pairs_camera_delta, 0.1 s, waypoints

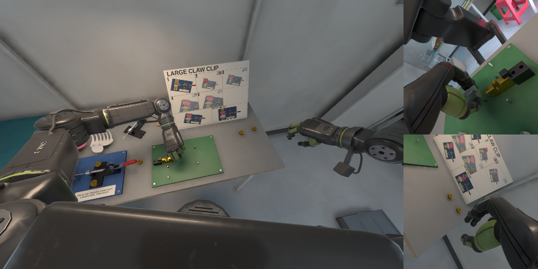R 359 19 509, 11 31 94, -65 -70 31, 23, tips 15 28 125, 24 66 125, 6 66 125, -10 40 66, -21 39 59. L -109 95 605, 24 67 70, -21 -67 71, 17, tips 15 -26 124, 24 -57 125, 6 -58 125, -10 -43 56, -22 -41 51. Base. Head 5 56. Camera 612, 0 -56 -83

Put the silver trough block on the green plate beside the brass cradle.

R: position x=+1 y=+0 z=+0 rotation rx=+0.1 ry=-0.1 rz=+0.2 grip=-1 thumb thumb_x=+0 thumb_y=+0 thumb_z=+0 index index_x=+0 index_y=+1 index_z=+0 middle middle_x=+0 middle_y=+1 middle_z=+0 ring ring_x=+0 ring_y=+1 ring_z=-2 little little_x=+0 little_y=+1 little_z=+0 | L: position x=-8 y=+5 z=+0 rotation rx=+3.0 ry=-1.2 rz=+0.2 grip=-14 thumb thumb_x=+1 thumb_y=-12 thumb_z=-3 index index_x=-1 index_y=+5 index_z=-2 middle middle_x=+0 middle_y=+6 middle_z=-3 ring ring_x=+0 ring_y=+0 ring_z=+0 little little_x=+0 little_y=+0 little_z=+0 | base forward=+0 left=+0 turn_left=+0.0 | head pan=-0.2 tilt=-0.5
